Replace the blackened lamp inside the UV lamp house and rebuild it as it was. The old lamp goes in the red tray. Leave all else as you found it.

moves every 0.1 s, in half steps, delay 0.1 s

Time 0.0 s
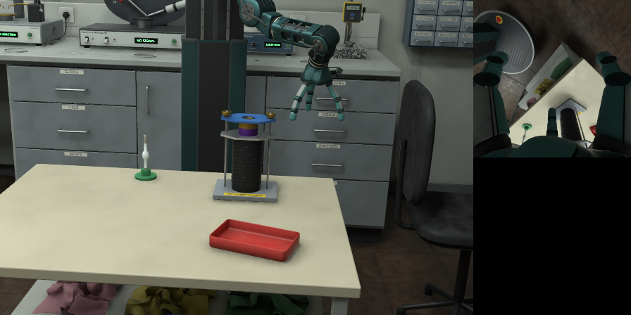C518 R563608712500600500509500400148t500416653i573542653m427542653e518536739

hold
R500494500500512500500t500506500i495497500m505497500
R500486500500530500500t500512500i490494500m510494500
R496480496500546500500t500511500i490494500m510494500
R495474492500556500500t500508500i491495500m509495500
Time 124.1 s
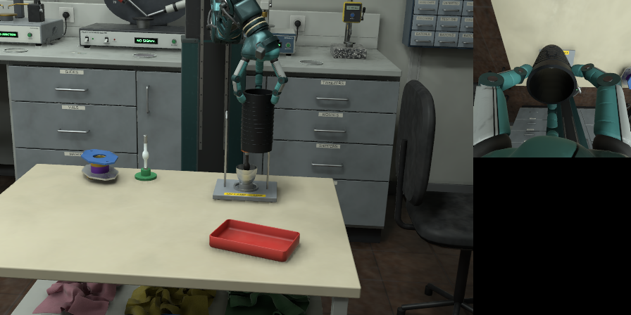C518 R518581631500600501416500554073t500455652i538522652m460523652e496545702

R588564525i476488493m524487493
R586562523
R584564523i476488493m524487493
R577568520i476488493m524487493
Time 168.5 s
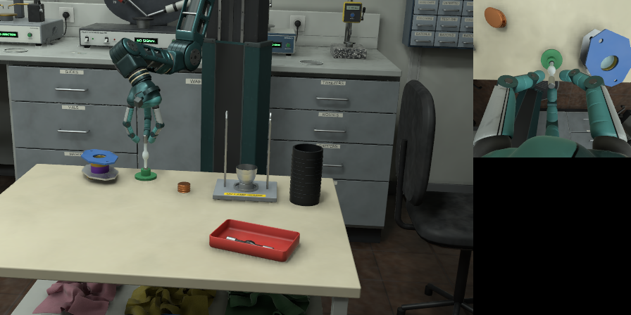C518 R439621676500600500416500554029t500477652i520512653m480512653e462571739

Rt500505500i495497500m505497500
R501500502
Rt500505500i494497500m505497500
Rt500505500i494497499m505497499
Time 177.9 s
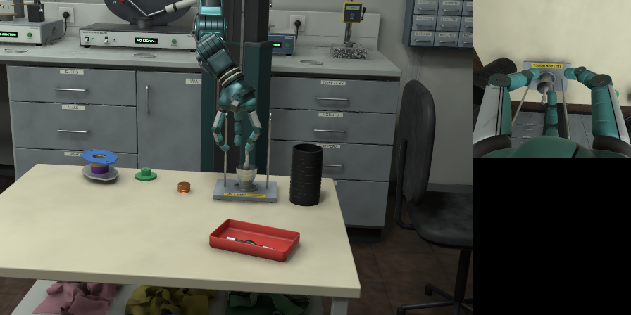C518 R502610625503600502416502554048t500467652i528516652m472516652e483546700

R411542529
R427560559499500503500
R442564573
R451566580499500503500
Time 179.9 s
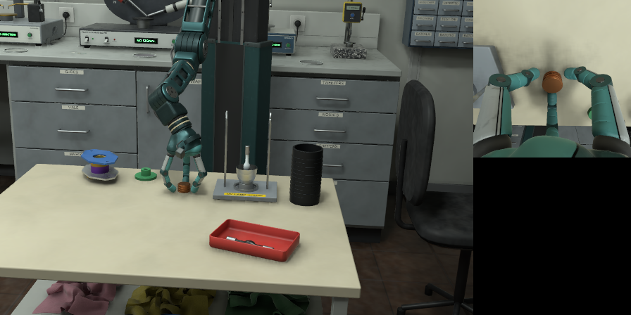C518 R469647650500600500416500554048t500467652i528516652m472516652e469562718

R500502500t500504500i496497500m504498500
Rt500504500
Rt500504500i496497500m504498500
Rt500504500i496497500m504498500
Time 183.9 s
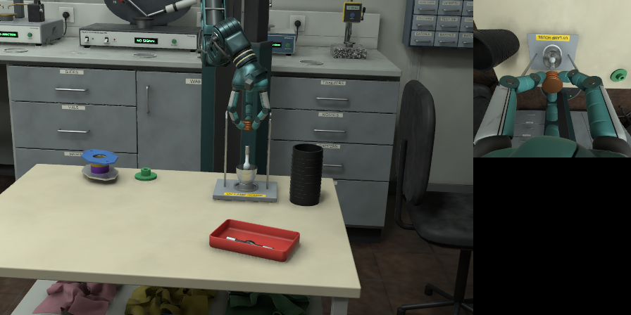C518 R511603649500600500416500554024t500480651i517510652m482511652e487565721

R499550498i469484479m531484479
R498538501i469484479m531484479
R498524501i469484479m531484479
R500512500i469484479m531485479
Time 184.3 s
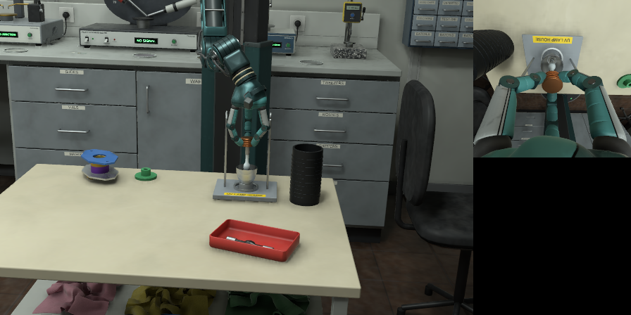C518 R511614649500600500416500554024t500480651i517510652m482511652e487566723

Ri469484479m531485479
Ri469484479m531485480
Ri469484479m531485480
R500504500501500502500i469484479m531485480
R500508500i469484479m531485480
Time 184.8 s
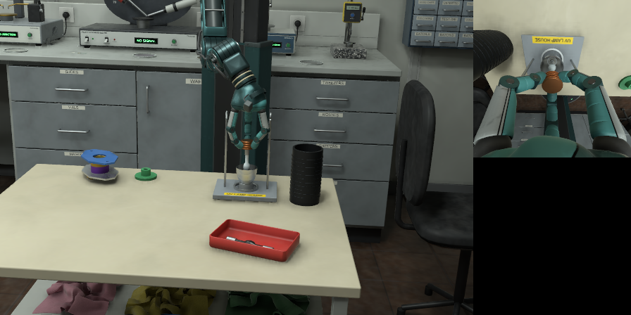C518 R511615649501600500416501554024t500480651i517510652m482511652e487566723

R500516500i469484479m531485480
R499520503i469484479m531485480
R499522503i469484479m531485480
R499522503i469485479m531485480
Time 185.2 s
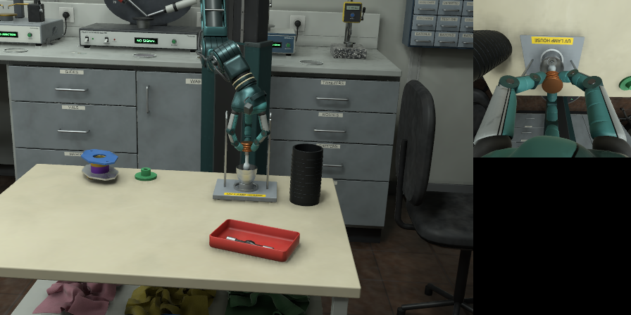C518 R511617649500600500416500554024t500480651i517510652m482511652e487566723

R500526504i469485479m531485480
Ri469485480m531485481
hold
hold
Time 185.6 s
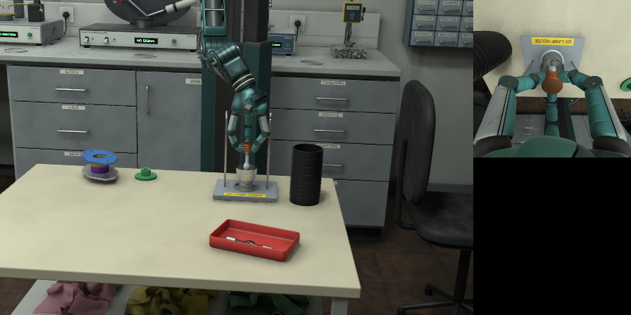C518 R511618649500600499416501554023t500480651i517510651m482510651e487566723

R499512503t500512495i484491492m516491492
R497502504t500500501i499500500m501500500
R499500503t500499500i501500500m499500500
Rt500499500i501500500m499500500
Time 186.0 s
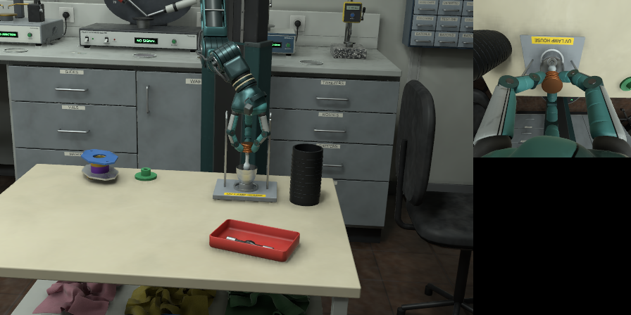C518 R511617649500600500416500554025t500479652i518510652m481511651e487566724

Rt500499499i501501500m499500500
Rt500498499i501501499m499501499
Rt500491500i508505500m493504500
Rt500490500
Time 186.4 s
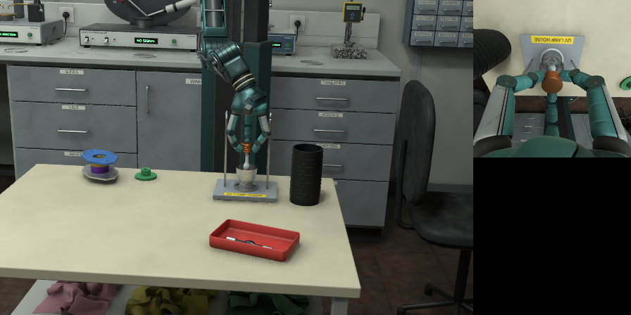C518 R511617649500600500416500554030t500477651i520512652m480512651e487567724

Rt500497501i503502501m497502501
R500482500t500496501i504503501m495503501
R500456500t500492501i508505501m491505501
R503446498t500486500i513507500m487507500
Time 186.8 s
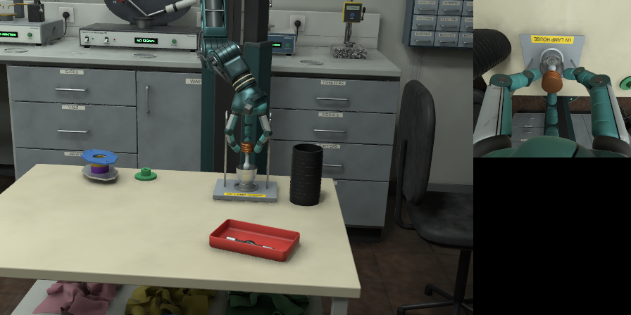C518 R511616649500600500416500554045t500469652i527515653m473515652e487566724

R510456497t500483500i515509500m485509500
R534472491t500482500i516509500m484509500
R563486481t500486500i513507500m488507500
R588492474
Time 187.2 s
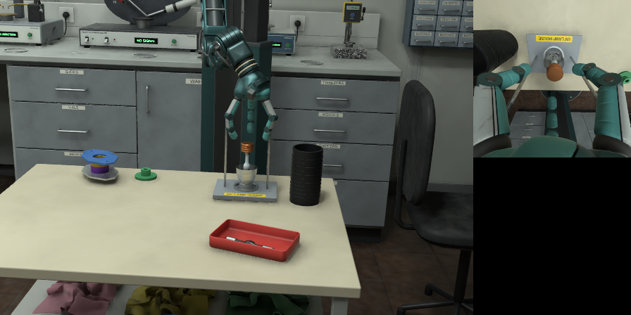C518 R514607649500600500416500554083t500449653i543525653m457525653e489565721

R599494473t500497500
R602492473i501501499
R601492472
R593492474
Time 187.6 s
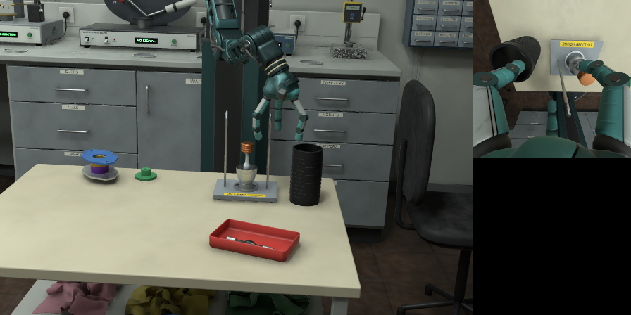C518 R534606643499600501416499554099t500441653i550529653m450529653e498558714

R578494480
R550496486
R519498494
hold
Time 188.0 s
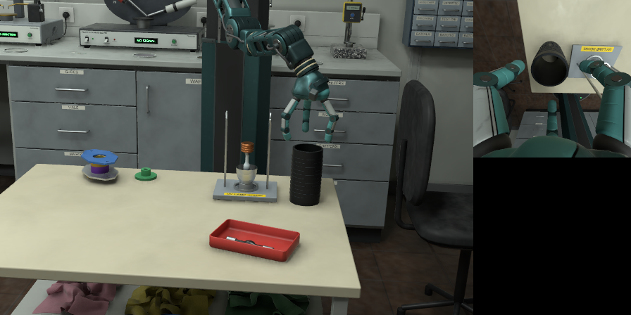C518 R550604638499600501416499554099t500441653i550529652m450529653e508549708

R498500501
hold
R500518500
R500544500
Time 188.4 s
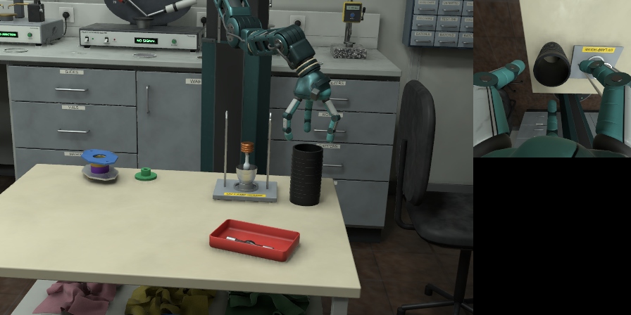C518 R550604638500600500416500554099t500441653i550529652m450529653e508549708

R497558499
R497554499499500498500
R498536501
hold
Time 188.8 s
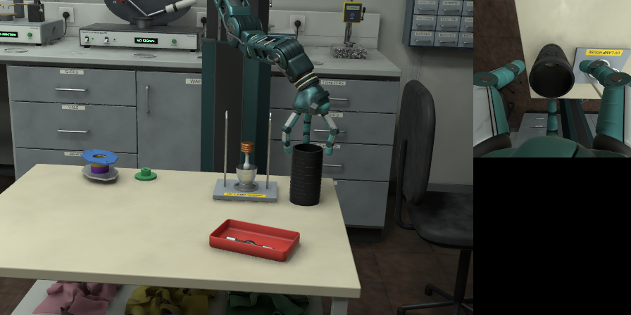C518 R550614638500600500416500554099t500441653i550529652m450529653e508548707

R500502500
hold
Rt500501500i499499500m501500500
R500500500t500505500i495497500m504498500
R502502499
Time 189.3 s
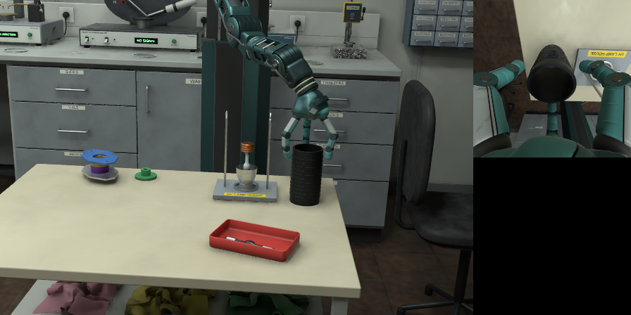C518 R550616638500600500416500554098t500442653i550529652m450529653e508548707

R502504499i495497500m504498500
Rt500503500i495497500m504498500
Rt500504500i495497500m504498500
Rt500504500i496497500m504498500
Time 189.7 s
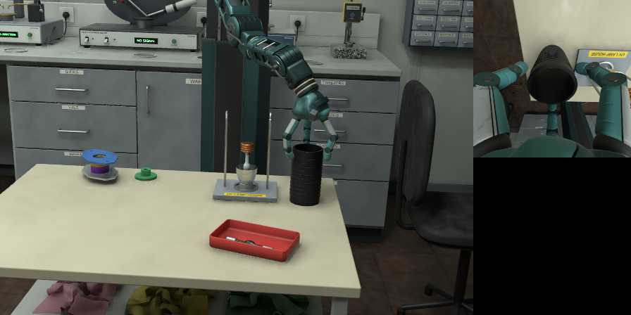C518 R550617638500600500416500554086t500447653i543525652m455526653e508548707

Rt500505500i496498500m504498500
Rt500505500i496498500m504497500
Rt500505500i496498500m501500500
Rt500505500i500500501
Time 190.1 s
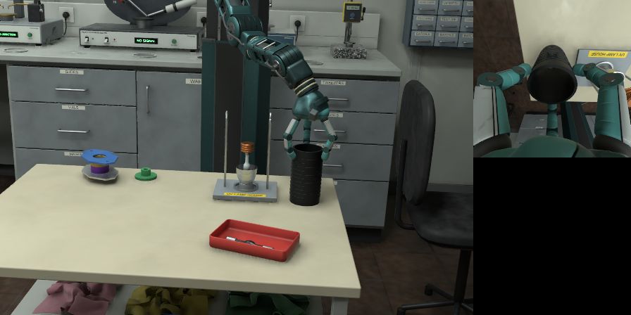C518 R550617638500600500416500554077t500453653i540523652m458524653e508548707

Rt500501500i499499500m502499500
Rt500508498i489494498m512493498
Rt500515496i480489494m521488495
Rt500519495i476486492m525486493
hold
R501478502i477487493
R500452500
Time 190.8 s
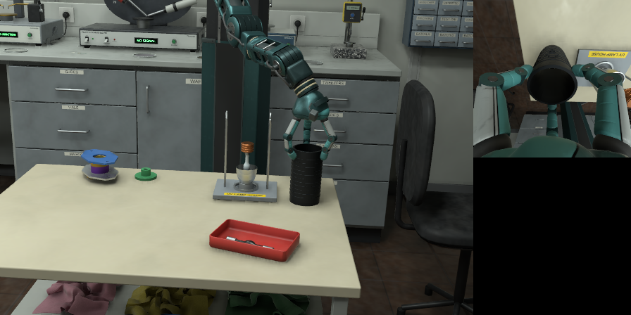C518 R550617638500600500416500554073t500456652i538522652m460523652e508548707

R491436491
R475436484
R458436473
R446430461
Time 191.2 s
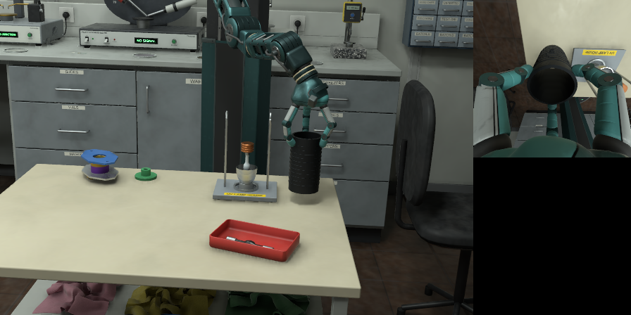C518 R548607637500600500416500554073t500456652i538522652m460523652e507549707

R439424456
R436422455
R433424466
R431424479
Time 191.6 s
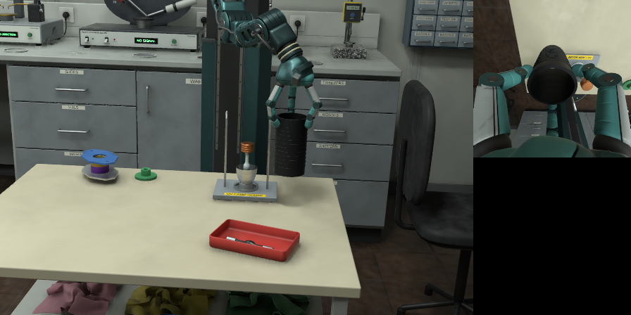C518 R536592628501600500416501554073t500456652i538522652m460523652e501543700

R430434509
R430450543
R438472573501500502500
R449486590
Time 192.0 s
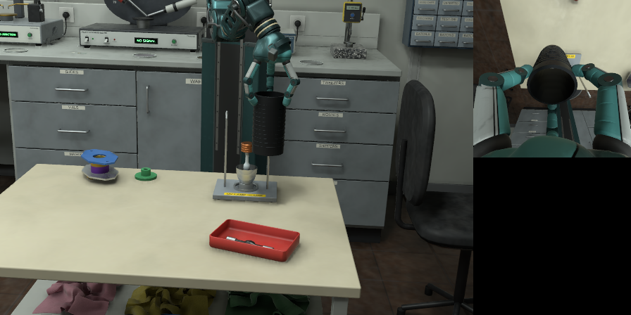C518 R522579629501600499416501554073t500456652i538522652m460523652e494545700

R461496590
R467498577
R480498550
R491500521t500517496i477488493m524487493
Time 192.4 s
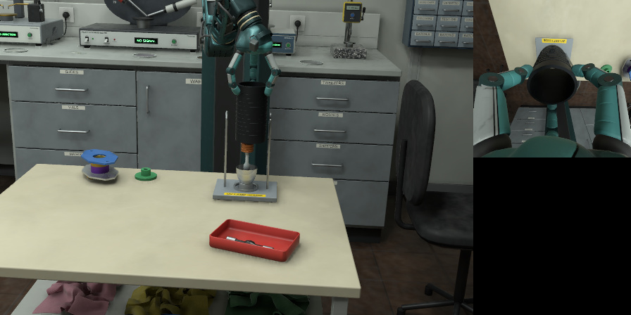C518 R512577646500600499416501554073t500456652i538522652m460523652e489557710

Ri476488493m524487493
Ri476488493m524487493
R501498502i476488493m524487493
Ri476488493m524487493
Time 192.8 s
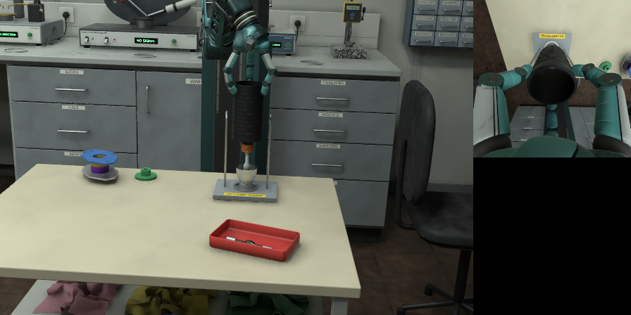C518 R511578649500600500416500554073t500456652i538522652m460523652e489558712

R499506503i476488493m524487493
R501530502i476488493m524487493
R501556502i476488493m524487493
R501574502i476488493m524487493
